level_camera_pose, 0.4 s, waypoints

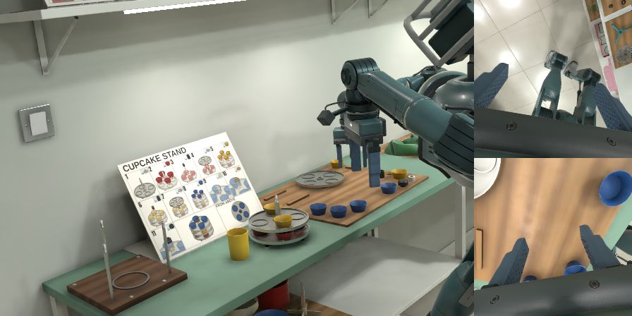R 323 570 1926, 0 100 1, 97 0 -24, 68. L 231 387 1231, 0 100 0, -12 0 99, 110. Base. Camera 689, -3 26 97, 99 10 0
R581643732500600501597500476068 L558597558500600500488500599110 B500500500

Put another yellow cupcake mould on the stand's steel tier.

R610646754501600499594499466068
